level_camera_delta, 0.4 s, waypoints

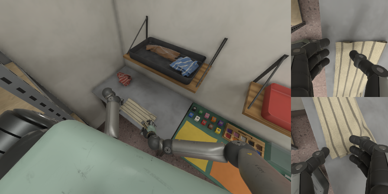R 8 784 284, -18 74 65, 79 -29 55, 40, tips 0 -30 145, 23 28 147, 0 28 147, -23 28 147. L -224 787 459, 11 98 14, 62 -17 76, 40, tips 0 30 145, 23 -28 147, 0 -28 146, -23 -28 146. Base. Head 23 54. Camera 829, 0 81 58, 100 0 0

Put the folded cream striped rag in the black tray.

R492482473500500500501t500500500i500500500m500500500r500500500 L485479483497504498501t500500500i500499500m500499500 B500500500 E499500
